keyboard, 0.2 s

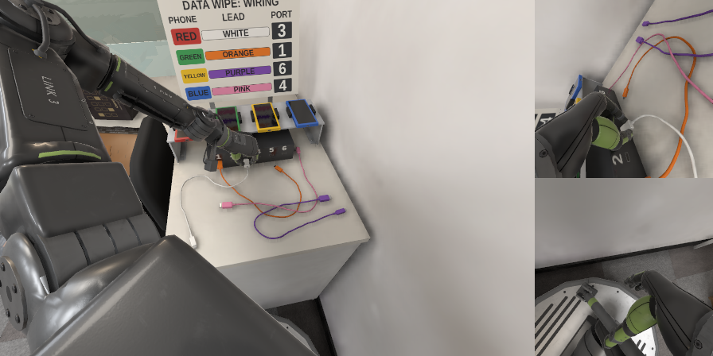R 191 1021 -190, -39 81 44, 71 57 -42, 96, tips 15 -12 123, 21 106 124, 4 106 125, -13 107 122, -28 104 102. L -68 509 492, -5 96 29, -99 -1 -15, 4, tips 16 -35 124, 15 -62 126, 6 -46 62, -10 -43 56, -22 -42 50. Base. Head 37 50. Camera 1432, 0 77 64, 100 0 0

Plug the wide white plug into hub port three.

L> a1 w1 x4 thumb 1 -4 -2 index 1 5 -3
